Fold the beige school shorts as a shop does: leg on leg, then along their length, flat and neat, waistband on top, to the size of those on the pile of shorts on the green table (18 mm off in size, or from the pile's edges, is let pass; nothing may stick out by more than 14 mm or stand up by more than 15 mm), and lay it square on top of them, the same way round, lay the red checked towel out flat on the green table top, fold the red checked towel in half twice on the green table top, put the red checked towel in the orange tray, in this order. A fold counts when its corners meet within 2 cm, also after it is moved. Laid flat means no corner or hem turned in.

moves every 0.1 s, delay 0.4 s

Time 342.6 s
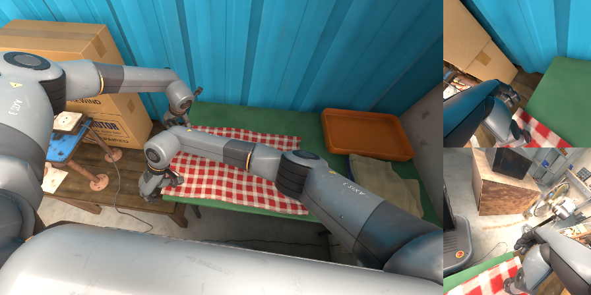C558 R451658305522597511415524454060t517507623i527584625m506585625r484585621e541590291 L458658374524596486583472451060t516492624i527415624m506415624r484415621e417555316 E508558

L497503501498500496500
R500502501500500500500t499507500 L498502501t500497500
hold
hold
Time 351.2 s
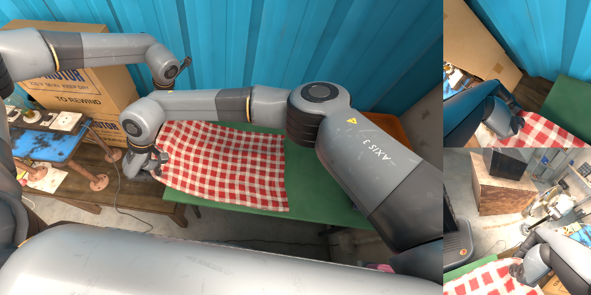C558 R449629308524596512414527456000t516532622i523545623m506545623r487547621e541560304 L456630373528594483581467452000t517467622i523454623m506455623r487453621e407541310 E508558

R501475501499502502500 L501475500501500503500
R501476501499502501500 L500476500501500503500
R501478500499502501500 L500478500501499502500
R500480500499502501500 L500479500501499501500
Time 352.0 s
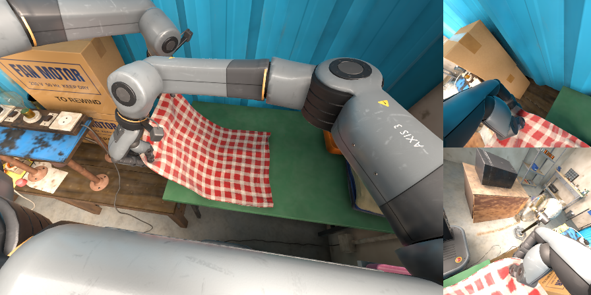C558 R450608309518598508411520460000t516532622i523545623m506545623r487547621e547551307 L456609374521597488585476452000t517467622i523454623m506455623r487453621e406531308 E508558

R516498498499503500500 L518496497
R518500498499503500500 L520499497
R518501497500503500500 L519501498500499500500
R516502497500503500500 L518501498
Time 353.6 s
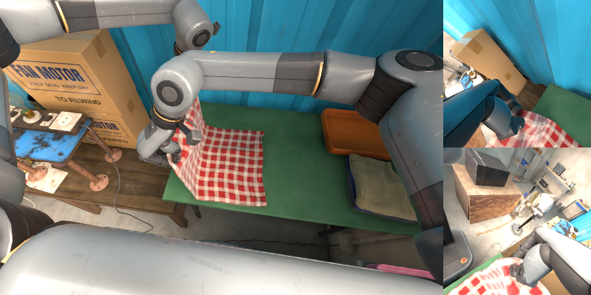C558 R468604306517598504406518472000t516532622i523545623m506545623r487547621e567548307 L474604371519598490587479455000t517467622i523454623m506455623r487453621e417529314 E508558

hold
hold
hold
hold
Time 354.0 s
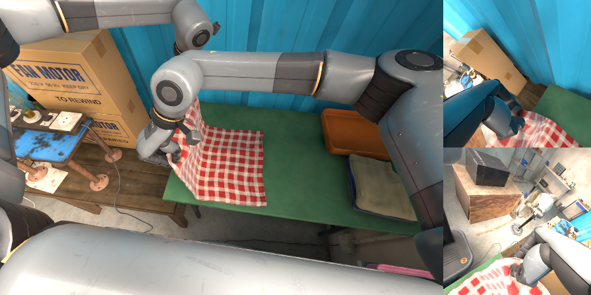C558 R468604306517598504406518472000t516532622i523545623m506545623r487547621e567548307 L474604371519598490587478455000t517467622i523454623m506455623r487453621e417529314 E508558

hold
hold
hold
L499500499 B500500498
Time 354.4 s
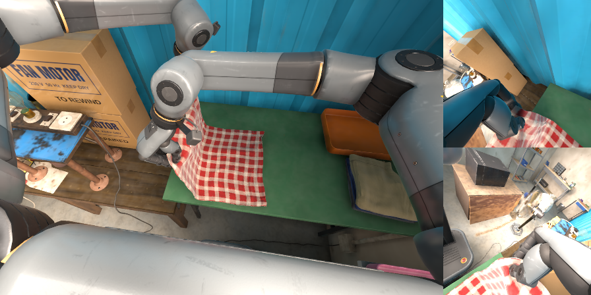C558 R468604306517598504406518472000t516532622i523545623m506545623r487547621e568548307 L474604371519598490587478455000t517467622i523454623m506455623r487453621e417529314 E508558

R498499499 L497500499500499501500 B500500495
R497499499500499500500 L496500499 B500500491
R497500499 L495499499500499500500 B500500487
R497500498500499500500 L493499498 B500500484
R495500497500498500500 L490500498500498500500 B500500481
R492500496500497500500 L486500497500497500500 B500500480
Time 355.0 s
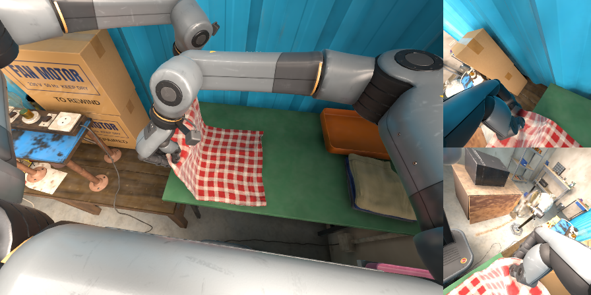C558 R467604306517598504406518472000t516532622i523545623m506545623r487547621e567548307 L473604371518598490587479455000t517467622i523454623m506455623r487453621e417529314 E508558

R490500496500497500500 L483500496500496500500 B500500479
R489500495500496500500 L481500496500496500500 B500500479
R489500495500496500500 L480500495500496500500 B500500479
R489500495500496500500 L480499495500496500500 B500500480
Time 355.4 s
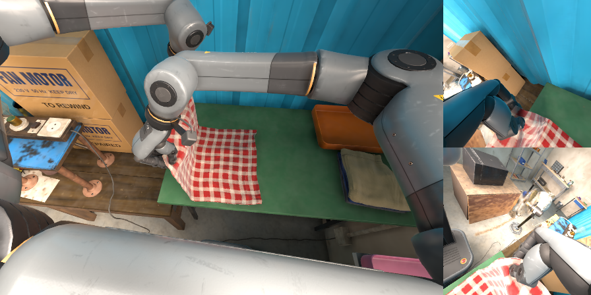C558 R465604305517598505407518469000t517532622i523545623m506545623r487547621e564548307 L469604370519598491588479457000t517467622i523454623m506455623r487453621e414529312 E508558

R489499494500496500500 L480499495500496500500 B500500482
R490499494500497501500 L481500495500497500500 B500500485
R491500495500497501500 L483500494500497500500 B500500488
R492500495500497500500 L485500495500497500500 B500500491
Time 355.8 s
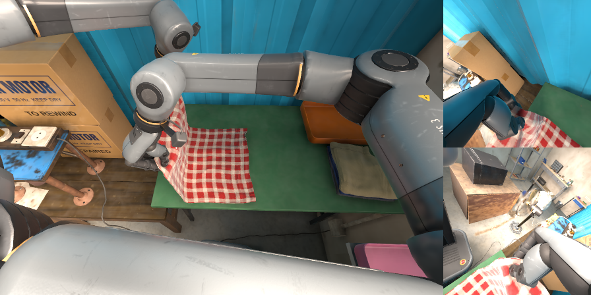C558 R460604303517598506409518464000t517532622i523545623m506545623r487547621e559549308 L460604368520598492590479463000t517467622i523454623m506455623r487453621e408528308 E508558

R493500496500498500500 L488500496500498500500 B500500494
R495500497500498500500 L490500497500498500500
R496500497 L493500497
R497500498500499500500 L495499498500499501500
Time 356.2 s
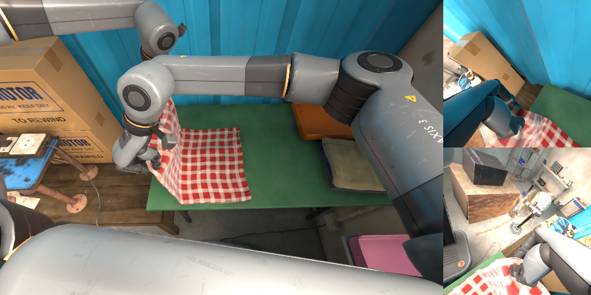C558 R456604301516598507410518459000t517532622i523545623m506545623r487547621e555549308 L453604366520598493592479467000t517467622i523454623m506455623r487453621e403528304 E508558

R498500499 L496499498500499501500
hold
L500500500
hold
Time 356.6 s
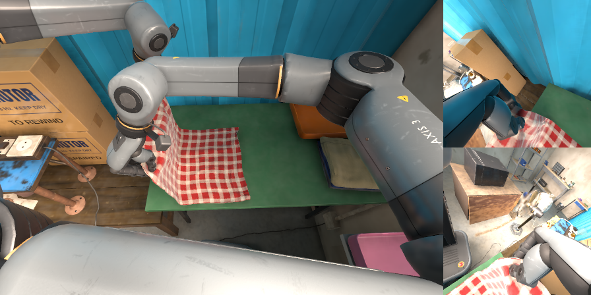C558 R454604300516598507412518457000t517532622i523545623m506545623r487547621e553549307 L448604365520598494593479470000t517467622i523454623m506455623r487453621e400527302 E508558

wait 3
R501500500 L501500500
R505503500501502499500 L505503500500499500500
R510506500502503498500 L510506500500498500500
R513508501502504498500 L514509501500497500500
R515508501501506499500 L516510501500497500500
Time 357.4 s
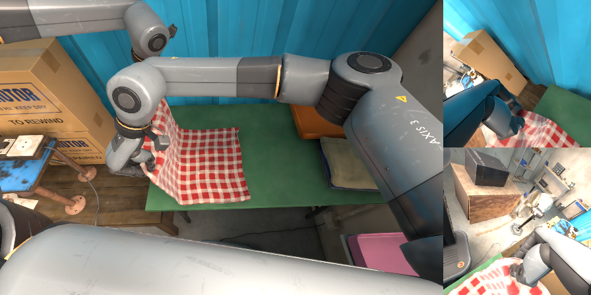C558 R453604300516598507412518456000t517532622i523545623m506545623r487547621e552549307 L448604365520598494593480470000t517467622i523454623m506455623r487453621e400527302 E508558

R517510500500506500500 L517511501500496500500
R518511500499506500500 L518512501500496499500
R518512501500507500500 L519513501500496499500
R519513501500507500500 L519514501500496500500
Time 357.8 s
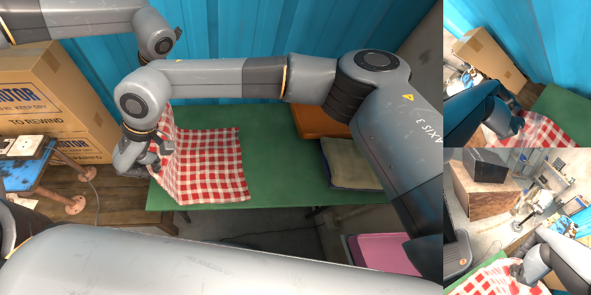C558 R457606300519598508410521460000t517532622i523545623m506545623r487547621e555548307 L452606365520598494594479473000t517467622i523454623m506455623r487453621e403529304 E508558

R520515500500507500500 L520515501501496500500
R521515500500508500500 L521515501501495500500
R521516500499508500500 L521516500500495500500
R521517501499508500500 L520517500500495500500
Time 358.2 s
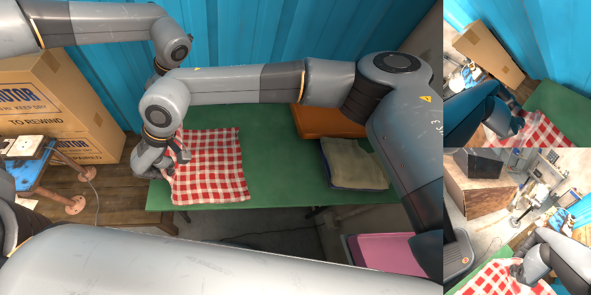C558 R465611300519598507407520470000t517532622i523545623m506545623r487547621e563549307 L459612365521598495595479479000t517467622i523454623m506455623r487453621e408532309 E508558

R521517501500507500500 L520518501500494501500
R521518501500507500500 L520518501500494501500
R521518501500508501500 L520518500500494501500
R521519500500508501500 L519518500501494501500
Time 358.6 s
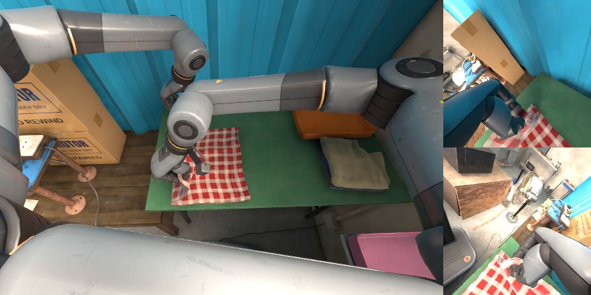C558 R474618301520598504404520481000t516532622i523545623m506544623r487547621e572551305 L468619366521598497597479485000t517467622i523454623m506455623r487453621e416536315 E508558

R520519500500507501500 L519518501501494501500
R520520500500507501500 L519519501500495501500
R519519501500507501500t502512496i499492496 L519518501500495500500
R519518501499506501500t502515495i499490495m500497498 L518518501501495500500
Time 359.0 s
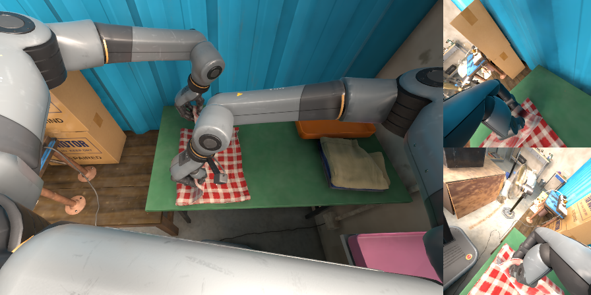C558 R483626301519598502402519492000t516532622i523545623m506544623r487547621e581553302 L477627366519598498598481494000t517467622i523454623m506455623r487453621e426542319 E508558

R518518500500506500500t503518493i499488494m500496497 L517517500501495500500t502490497i499508497
R518517499500506500500t503521492i499486493m500495497 L517517500500496500500t502486496i499510496m500503498
R517516499500506500500t504523490i499485492m500494496 L517516501500496500500t502483495i499511495m500504498
R516516500500505500500t504524490i499484492 L516515501500496500500t503480493i499512494m500505497
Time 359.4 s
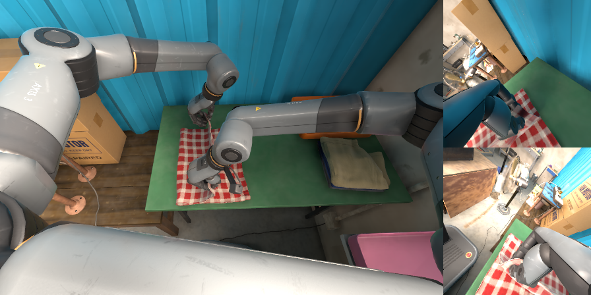C558 R492635302518598500402518503000t516532622i523545623m506545623r487547621e590556298 L485635366518598500598482502000t517467622i523454623m506455623r487453621e436549322 E508558

R514515500500505500500 L514514501500497500500t503477491i499514493m500506497
R513514500500505500500m500493497e511509490 L513513501501497500500t504475490i499516492m500507496
R511512499500504500500e510512489 L511511500501497500500
R510510499500503500500e509510490 L509509500
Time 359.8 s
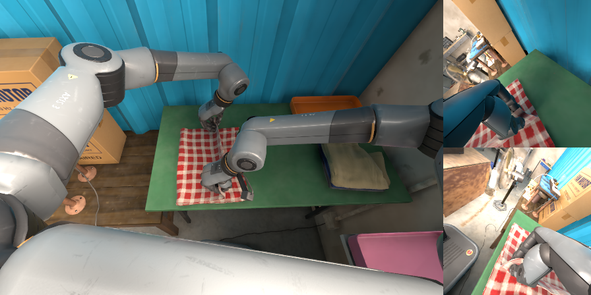C558 R500642302517598498402517512000t516533622i523545623m506545623r487547621e596558294 L493643367518598501598482509000t516467622i523455623m506455623r487453621e445555322 E508558

R506506499e505506494 L505505501500499500500t504475489
hold
hold
hold
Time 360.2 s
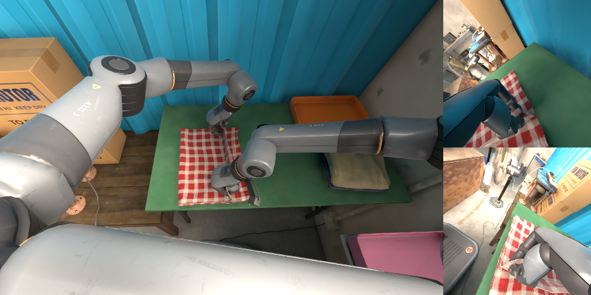C558 R506649302517599497403517519000t516533622i523545623m506545623r487547621e601562290 L499649367517598502598483514000t516466622i523455623m506455623r487453621e453560321 E508558

hold
L500499501
R501500500 L501500501
R503501500499498500500 L502501502
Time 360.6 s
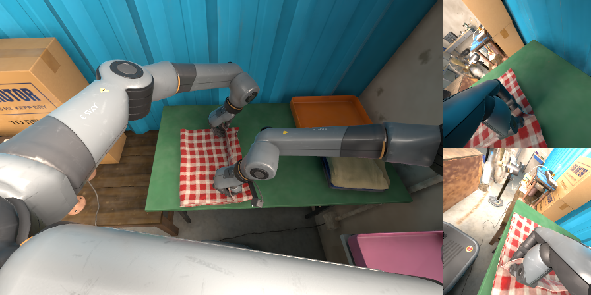C558 R507650302517599497403517520000t516533622i523545623m506544623r487547621e602563288 L501650367517598502597483514000t516466622i523455623m506455623r487453621e455561321 E508558

R505503500499497500500 L504502502500501500500
R507504500500497500500 L506503502
R508504499500496500500 L507504501501501500500
R508504499500496500500 L506503501501502500500
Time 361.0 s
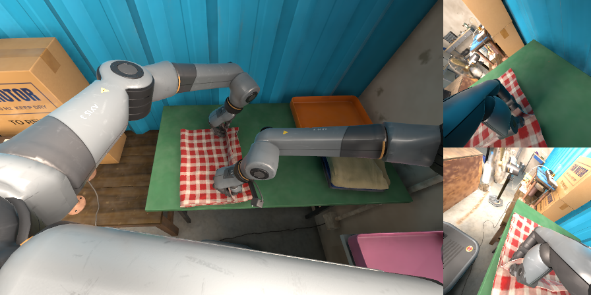C558 R508650302517599497403517520000t516533622i523545623m506544623r487547621e602563288 L501650367517598502597483514000t516466622i523455623m506455623r487453621e456561321 E508558

R507504500500496499500 L505503502
R506504500499496499500 L505503502500501500500
R504503500 L503502502
R502501500500499500500 L501500501
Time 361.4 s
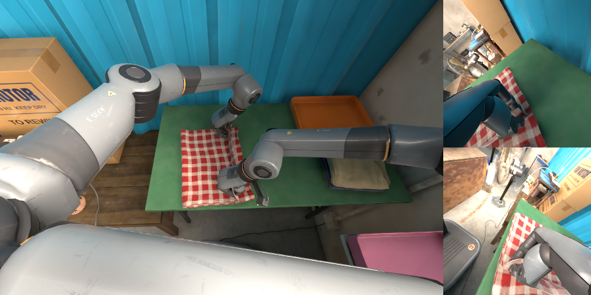C558 R510652302517599498403517515000t516533622i523545623m506544623r487547621e604563287 L504652367517598502598483513000t516466622i523455623m506455623r487453621e459563320 E508558

L500499501
hold
hold
hold
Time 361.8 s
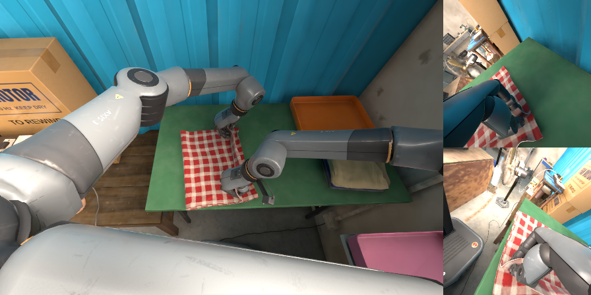C558 R513653303517598498402518510000t516533622i523545623m506544623r487547621e605564286 L506654367517598502598483511000t516466622i523455623m506455623r487453621e462564319 E508558

Rt503520492i499489494m500498497r500504501 Lt504479491i499512494m500504497r500497500
Rt502503499i501510502m500515502r499514502 Lt502494498i501493502m500489501r499489501
Rt501482502i503533504m500532503r497532502 Lt501512501i502475502m500476502r498474501
Rt501473502i503536502m500533502r497533500 Lt501520502i503471502m500473502r498473500
Rt500474502r498521498 Lt500521502i502477500m500482500
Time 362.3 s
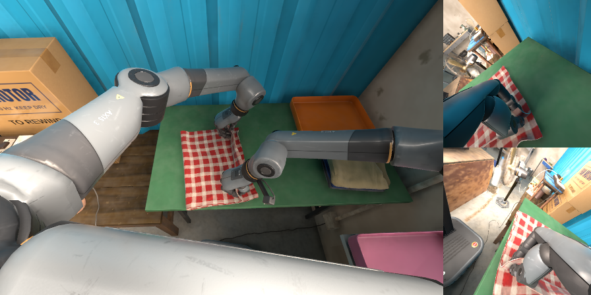C558 R513653303517598498402517510000t516533622i523545623m506545623r487547621e605563286 L506654367517598502598483511000t516466622i523455623m506455623r487453621e462564319 E508558

R500501500500500500500t500487500i502524497m500518499r499509498 Lt500511501i501487499m500488499
Ri502520497m500514499r500505499 Li501493499
R500502501i502516497m500511499 Li501495499m500496500
Ri501510498m500508499 Li500496500
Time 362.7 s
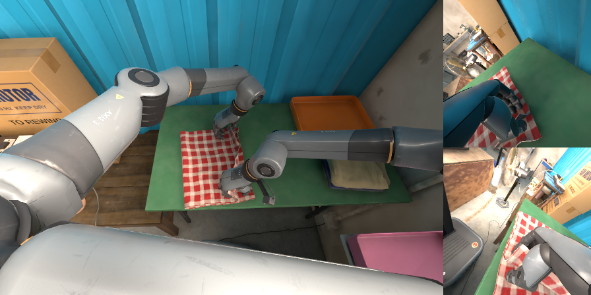C558 R513653303517598498402517509041t517515624i526572626m506575625r485579623e605563286 L506653368517598502598483511031t517478623i526430626m506430625r485427622e462564319 E508558

Rm500505500
R501502501i500502500 L501500500
R503501501i500499501m500502501 L502500500
R504501501i500497502m500501502 L503500501i500501500
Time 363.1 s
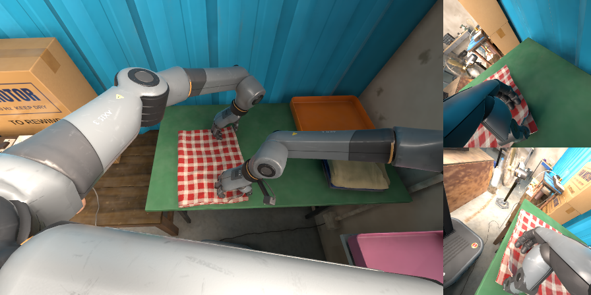C558 R513653302517599498402517510066t517508623i528592623m506589623r484586621e605563286 L506653368517598502598483511047t517485624i526421624m506422624r485422621e462564319 E508558

R504501500i499495502m500499502 L504500501i500501500
R505501500i499494502m500497502 L505499500
R506502500i499495501m500496501 L505499500i500501500
R505502500i500496501m500496501 L504499501i500502500
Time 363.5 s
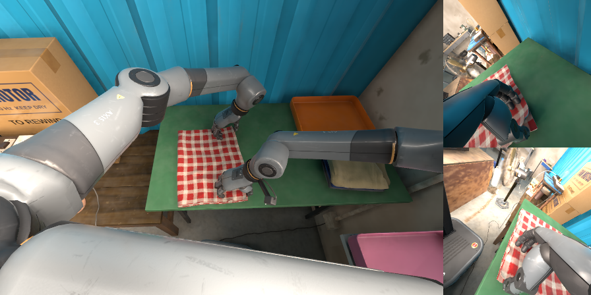C558 R514653302516599498402517510069t517507623i528594623m506592623r484586621e606563285 L506653368517599502598483511048t517485624i527420625m506422624r485422621e463564319 E508558

R505501500i500496500m500496500 L503500501
R505501501m500496500 L503500500
R504501501 L504499500
R504500500 L504499501
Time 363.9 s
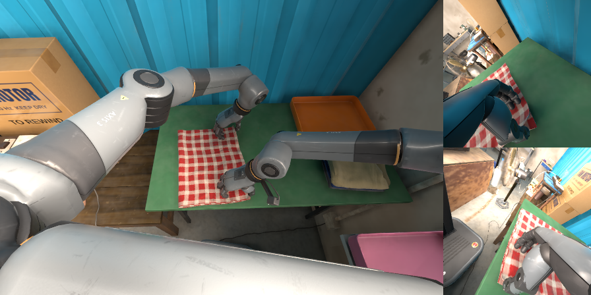C558 R516653302516599499402516510065t517507623i527588625m506589625r484586621e607563284 L508653368517598502598483511047t517485624i526421625m506422624r485422621e465564318 E508558

R504500500 L503499500
R503500500 L503499500
R503500500 L503499500
R503500500 L503500500
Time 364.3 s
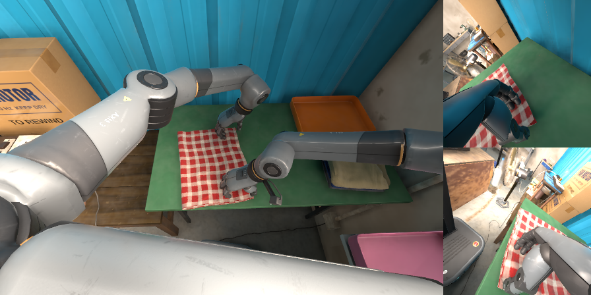C558 R517653302517599498402517509061t517507623i527585625m506586625r484586621e608562283 L510653368517598502598483511046t517485624i526422625m506422624r485422621e466564318 E508558

R503499500i500501500 L503500500
R503499499 L503500500
R503499499m500501500 L503499501
R503499499 L503499501
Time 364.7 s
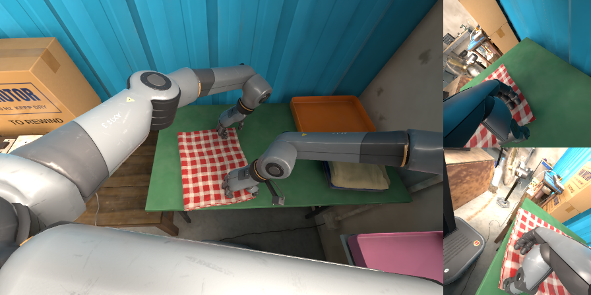C558 R519653302517598498402517509061t517507623i527585625m506585625r484586621e609562282 L511652368517598502598483511046t517485624i526422625m506422624r485422621e468565317 E508558

R503499500 L503499500
R503500500 L503500500
R503500500 L502500500
R503499499
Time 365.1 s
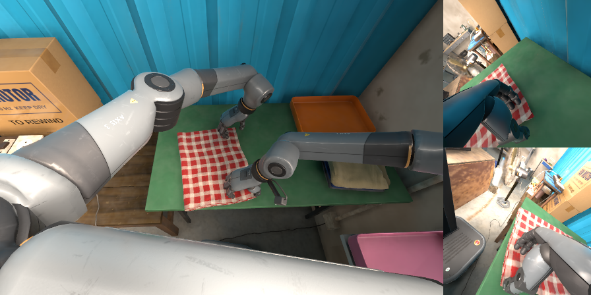C558 R520652302517598498402517509061t517508623i527586625m506585625r484586621e610561281 L512652368517598502598483511046t517485624i526422625m506422624r485422621e470565317 E508558

R503499499
R503499500
R503500500
R503500500
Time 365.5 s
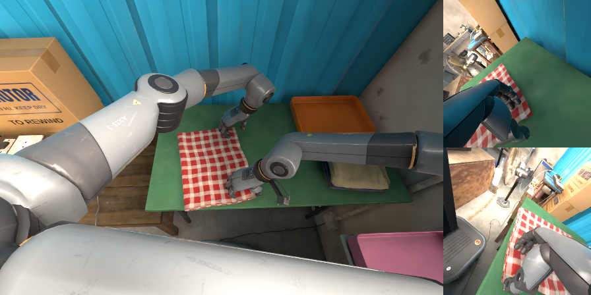C558 R522652302517598498402517510062t517508623i527586625m506586625r484586621e611561280 L514652368517598502598483511046t517485624i526422625m506422624r485422621e471565316 E508558

hold
R501497500 L500497500
R500493500 L500493500
R500489500 L500489500
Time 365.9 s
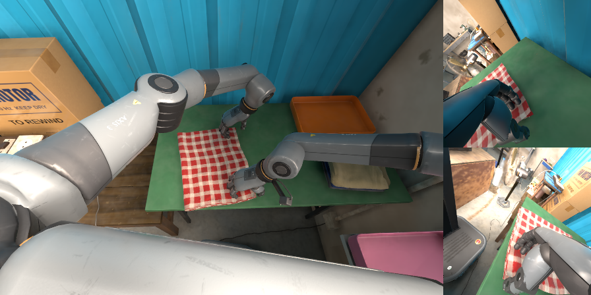C558 R523652302517598498402517509062t517508623i527586625m506586625r484586621e612560279 L514652368517598502598483511046t517485624i526422625m506422624r485422621e471565316 E508558

R500486499 L500486500
R500485499 L500485500
R500485500e502489500 L500485500
R500486500 L500486499
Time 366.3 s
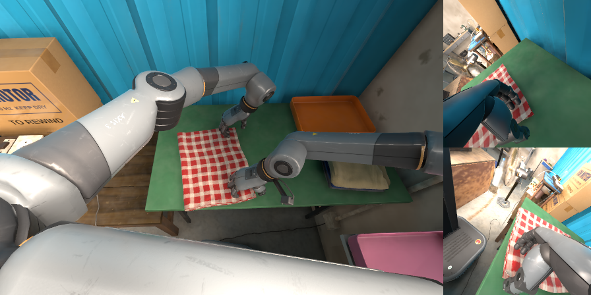C558 R523650302517598498402517509062t517508623i527586625m506586625r484586621e612559279 L514650368517598502598483511046t517485624i526422625m506422624r485422621e471564317 E508558

R500488500 L500487500
R500492500 L500492500
L500497500
hold
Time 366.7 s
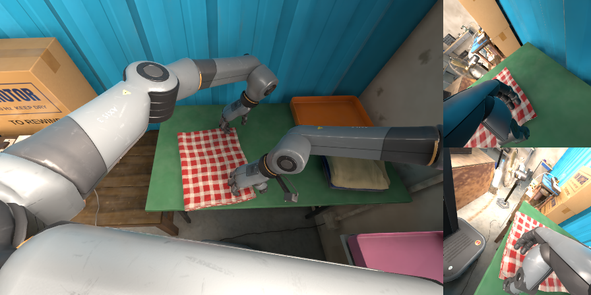C558 R523643302517598499402517509062t517508623i527586625m506586625r484586621e614555278 L514644368517598502598483511046t517485624i526422625m506422624r485422621e468561318 E508558

hold
hold
R500499500500496501500t500501500r500496500 L494498494500497500500t500504500i500496500m500496500r500496500
R501499499500492502500t500510500i500495500m500497500 L488496489500494500500
R501500499500490502500t500503500i500498500m500498500r500498500 L485496486500492500500t500503500
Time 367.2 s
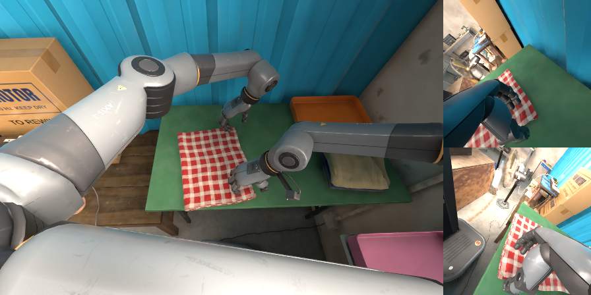C558 R523641302517598498402517509062t517508623i527586625m506586625r484586621e614553278 L514641368517598502598483511046t517485624i526422625m506422624r485422621e467558319 E508558

R501500499500489502500t500507500i500496500m500497500r500499500 L485496484500491499500
R501500499500488502500t500498500i500499500r500499500 L484496483500491499500
R502501498500486502500 L482496482499490500500
R501501498500485502500 L482497480499489500500
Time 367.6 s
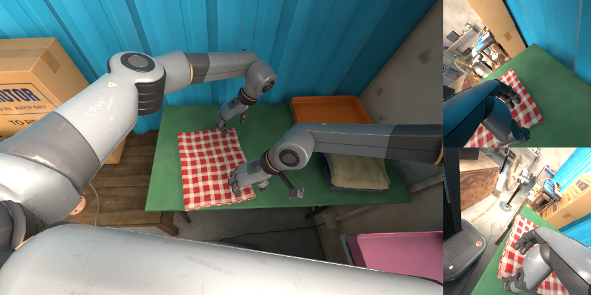C558 R524640301516599500401516502055t517512624i527583625m506585625r484583621e615554277 L510640365517598503597483517053t517488624i527419625m506419624r484419621e462557320 E508558

R501500499499485502500t500499500 L482497478500488500500
R501500499499485502500 L481498476500487500500
R501500498499484502500 L481498475499487500500
R501501499499484503500 L482498474499487499500
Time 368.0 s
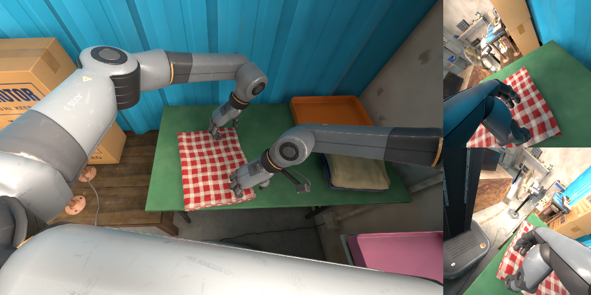C558 R524641301512599503402513482054t517512624i527582625m506583625r484582621e615556277 L503638358517598506593482531054t517488624i527418625m506418624r484418621e451556322 E508558

R501501499499484503500 L483499473500486499500
R501501499499483502500 L484500472500486500500
R501501499499483502500 L485500472499486500500
R501501500498483502500 L486501471499486500500
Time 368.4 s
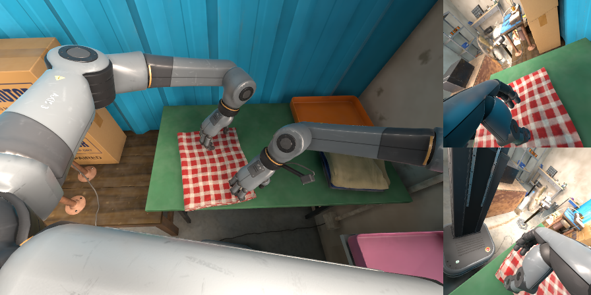C558 R525641300508600504409509459054t517512624i527582625m506583625r484582621e614559277 L495637347516598510585481549054t517488624i527418625m506418624r484418621e439555322 E508558

R500502499498483502500 L486502470499485500500
R500502499498484502500 L487504470500485500500
R500502499498484501500 L488505469500486500500
R499503500498485501500 L489505469500486499500
